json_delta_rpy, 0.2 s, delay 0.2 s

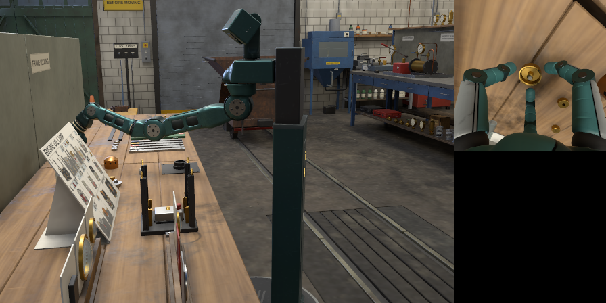R 754 93 33, 11 5 -99, -91 -40 -12, 53, tips 0 -34 153, 30 17 152, -30 17 153. Base. Camera -268 1701 517, 22 -95 -23, -97 -22 -1

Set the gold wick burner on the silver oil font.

{"arm": {"position": {"x": 0.1, "y": 0.2, "z": -0.6}}}
